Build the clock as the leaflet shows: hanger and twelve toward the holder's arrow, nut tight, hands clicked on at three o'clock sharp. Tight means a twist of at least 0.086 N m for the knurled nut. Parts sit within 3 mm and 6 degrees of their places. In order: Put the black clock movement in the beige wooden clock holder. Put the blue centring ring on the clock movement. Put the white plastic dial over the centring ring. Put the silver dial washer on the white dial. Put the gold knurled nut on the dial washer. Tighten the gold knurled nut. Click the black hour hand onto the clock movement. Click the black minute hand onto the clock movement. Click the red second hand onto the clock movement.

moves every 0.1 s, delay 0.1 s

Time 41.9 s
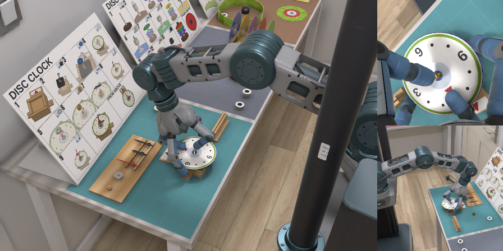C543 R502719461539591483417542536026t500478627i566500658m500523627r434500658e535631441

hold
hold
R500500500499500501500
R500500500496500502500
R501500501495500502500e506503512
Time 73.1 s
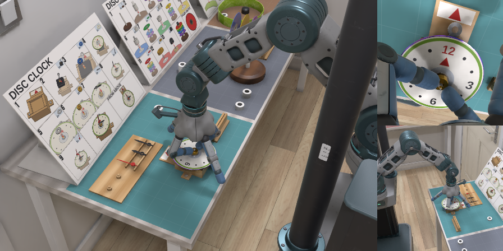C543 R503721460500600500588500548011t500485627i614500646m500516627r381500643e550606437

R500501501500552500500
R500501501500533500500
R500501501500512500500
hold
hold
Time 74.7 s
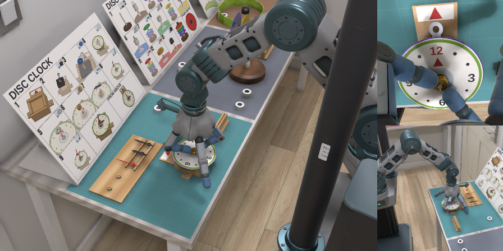C543 R502721460500600500593500536016t500483627i614500646m500518628r381500643e549605437

R500500500500444500500i507500494r496500496
R500500500500444500500i507500494
R500500500500444500500i505500495r497500497
R500500499500443500500i504500497r498500498
R500500500500443500500
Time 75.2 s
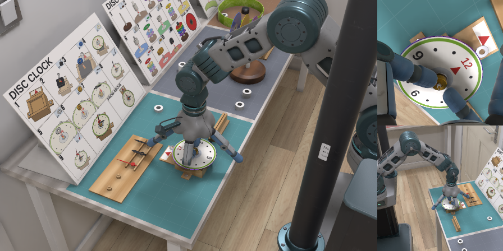C543 R502721460500600500505500600018t500482627i622500640m500519628r377500639e551607437

R500500500500444500500r499500499
R501500500500444500500i501500499
R501500500500444500500
R500500500500444500500
R500500500500444500500
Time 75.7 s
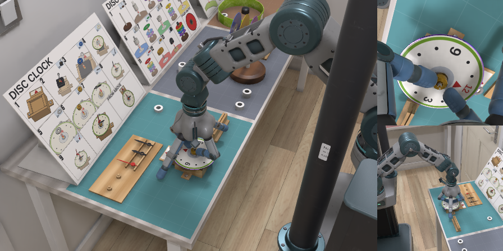C543 R503721460500600500416500554018t500482627i624500638m500519628r376500638e552608437

R500500500501443500500
R500499500501443500500
R500499499500444500500
R500500500500444500500
R500500500500444500500e504505500
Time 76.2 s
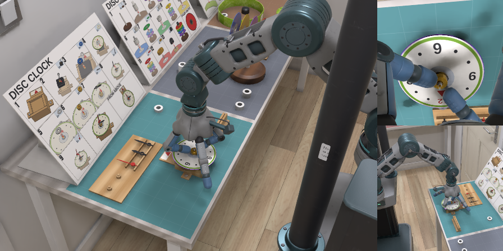C543 R502721460500600500407500463018t500482627i624500638m500519628r376500638e553608437

R500500500500444500500
R500500500500444500500
R500500500501443500500
R500500499501443500500
R501500500500444500500
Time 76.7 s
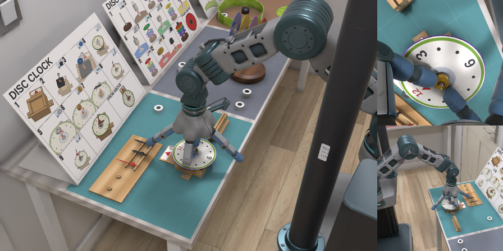C543 R502721460500600500486500401018t500482627i624500638m500519628r376500638e554610437

R500500500500444500500
R500500500500444500500
R500499499500447500500
R500500500500467500500
R500500500501488500500
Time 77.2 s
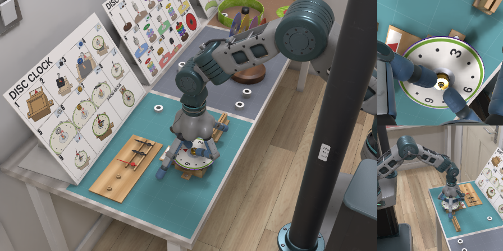C543 R502721460500600500575499434018t500482627i624500638m500519628r376500638e555611437

hold
hold
Rt500505500m500495500
hold
Rt500505500m500495500
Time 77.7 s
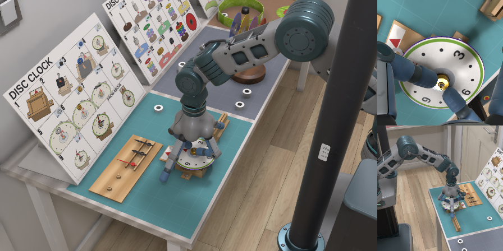C543 R502721460500600500578500437014t500484628i624500638m500517628r376500638e555611437

Rt500503500m500501500
Rt500501498i499500501m500498497r501500501
Ri497500503m500498497r503500502
R501501500499504500500i496500504r504500504
R501500500499523501500r504500504
R500500500500544500500i497500503m500498499r507500505
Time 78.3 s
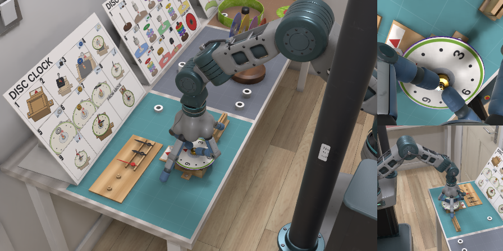C543 R502721460500600500576500435011t500486627i622500640m500516627r379500640e555611437

R500500500500554500500r503500503
R500501500500556500500
R500501500500556500500t500501500r503500502
R500500500500556500500r501500501e500501500
R500500500500556500500
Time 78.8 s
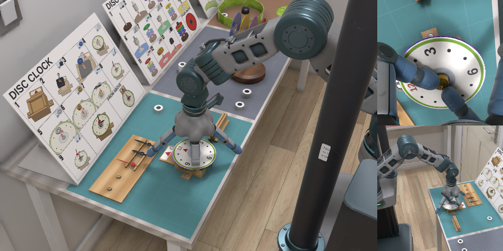C543 R503721460500600500493500400011t500486627i619500643m500516627r383500644e554610437

R500501500500556500500r501500501
R500501500499556500500t500501499r499500499
R500501500499555500500r498500498
R499501499500555500500
R499501499500556500500r501500501
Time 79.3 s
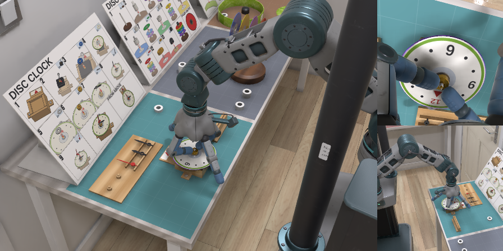C543 R503721460500600500407500464011t500486627i619500643m500516627r384500645e553609437

R499501500500556500500r504500503
R499501500499555500500
R499501500500555500500r501500500
R499501500500556500500r501500500
R499501500500556501500
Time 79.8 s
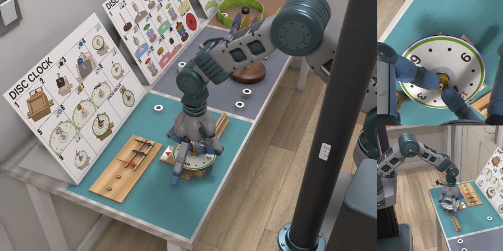C543 R503721460500600500422500562011t500485627i619500643m500515627r386500646e552608437

R499501501500556501500
R499501501500556500500
R498501501500556500500
R498501501500556500500e499501500
R499501501500555500500
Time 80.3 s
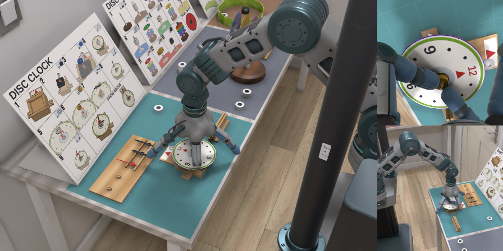C543 R503721460500600500514500599011t500485627i619500643m500515627r387500647e550607437

R499500502500555501500
R499501501500556501500
R499501501500556500500
R500501501499556500500
R500501501500556500500
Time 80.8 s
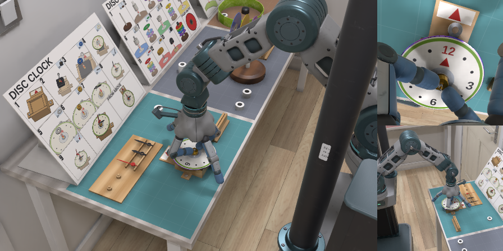C543 R503721460500600500592500539011t500486627i619500643m500516627r387500647e549605437

R500501501500552500500
R500501501500533500500
R500501500500512500500
hold
hold
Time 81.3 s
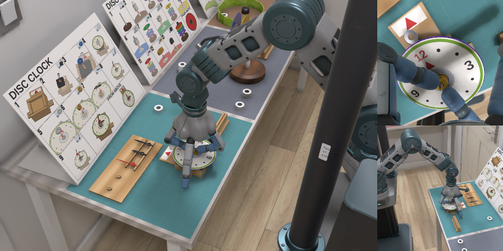C543 R503721460500600500598500479011t500486627i619500643m500516627r387500647e548605437

R500500501500495500500m500499500
R500500501500490500500t500501500
R500500501500479500500t500499500m500501500
R500500500500467500500t500497500m500503500
R500500500500455500500
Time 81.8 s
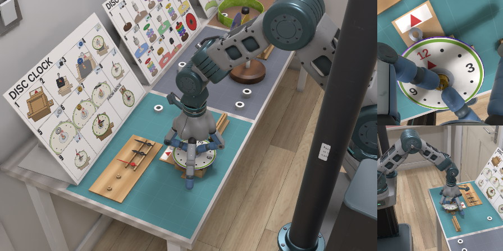C543 R503721460500600500600500501012t500485627i619500643m500516627r387500647e549605437

R500500500500447500500t500497500i501500499m500502500r498500499
R500500500500444500500i503500497r494500496
R501500500500443500500i504500496r492500494
R500500500500443500500i504500496r492500494
R500500500500444500500i503500497r494500495
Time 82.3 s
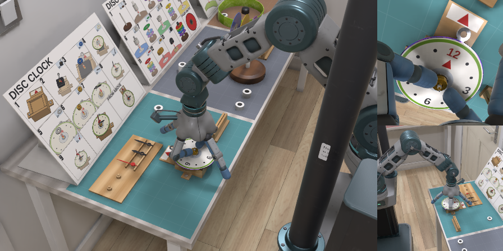C543 R503721460500600500563500578017t500482627i621500641m500518627r382500644e550606437

R500500500500444500500
R500499499500444500500
R500499500500444500500r499500499
R500500500500443500500e505505500
R501501500500443500500
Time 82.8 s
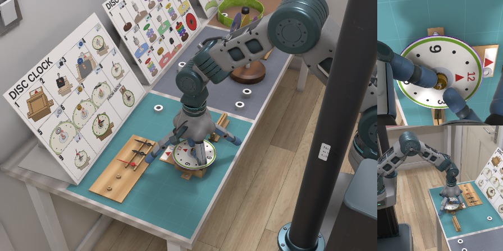C543 R502721460500600500464500593018t500482627i623500639m500518627r376500638e551607437

R501500500500444500500
R499499500500444500500
R499500500500444500500
R501500500500444500500
R501500499501444500500
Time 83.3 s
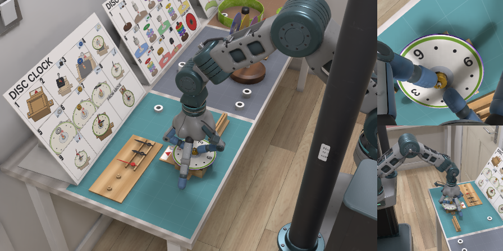C543 R502721460500600499400500504018t500482627i623500639m500518627r376500638e553609437

R500500499501444500500
R500500500500443500500
R500500500500443500500
R500500500500444500500
R500499500500444500500
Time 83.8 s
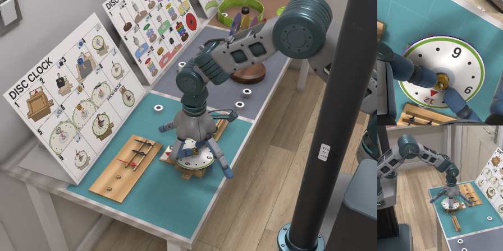C543 R503721460500600500447500415018t500482627i623500639m500518627r376500638e554610437

R500499500500444500500
R500500500501444500500
R500500500501444500500
R501500500500444500500
R501500500500447500500
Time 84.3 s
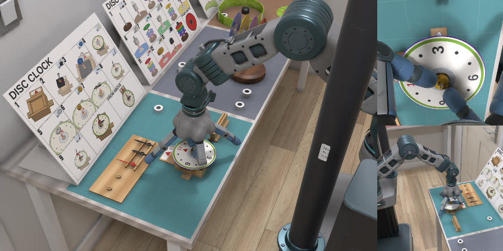C543 R502721460500600500537500407018t500482627i623500638m500518627r376500638e554611437

R500500499500466500500
hold
hold
hold
Rt500505500m500495500
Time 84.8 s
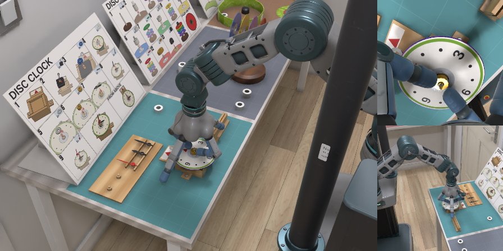C543 R503721460500600500578500437018t500482627i623500639m500518627r376500638e554611437

hold
Rt500505500
Rt500501500m500499500
Rt500501498i498500502m500498498r501500501
Ri495500504r503500503
R500501500500512501500i494500505r504500504
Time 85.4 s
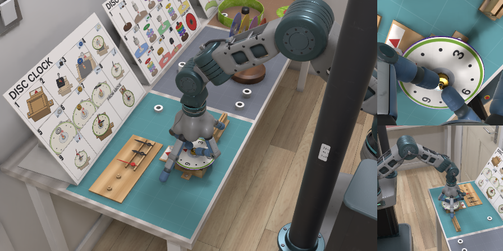C543 R503721460500600500577500437011t500485628i623500639m500516628r376500638e554611437

R500501501500534501500t500501499i494500505r504500504
R500501501500550500500e502502500
R500501500500555500500i496500504r502500502
R500501500500556500500
R500501500499556500500
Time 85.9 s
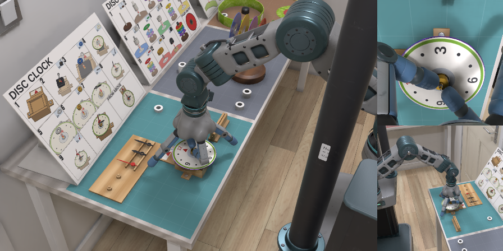C543 R503721460499600500525500403011t500485627i616500645m500516627r381500642e555611437

R500501500499556500500i501500499
R500501500500555500500i503500497
R500501500500555500500
R500501500499556500500
R500501500499556500500
